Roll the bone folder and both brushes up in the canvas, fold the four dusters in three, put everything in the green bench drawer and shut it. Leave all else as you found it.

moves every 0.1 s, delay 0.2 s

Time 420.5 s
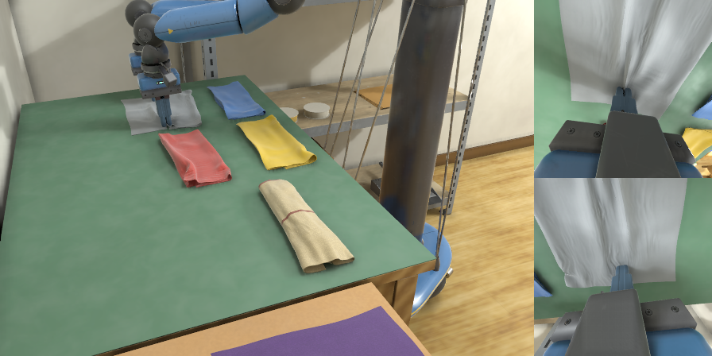C530 R421627582504600501405504468000e495566604 L436627538504600501595496532002e509546527

R503494501
R503498502500500501526
R503499502
R504500502499500501532
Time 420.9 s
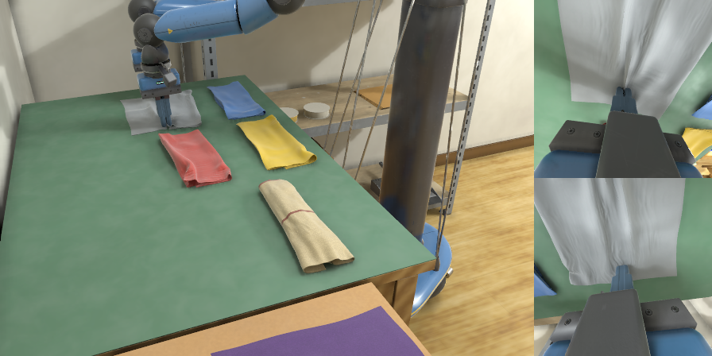C530 R422625583502600501405502470000e497567605 L436627538504600501595496532002e509546527

R504501502499500501500
hold
R500502500500500501500
R500503500
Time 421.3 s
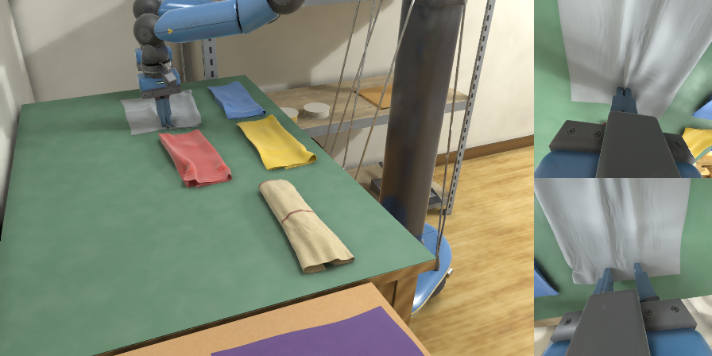C530 R424624584500600500405500470039e500569606 L436627538504600501595496532002e509546527

R500505500
R500506500
R500504500
R500502500
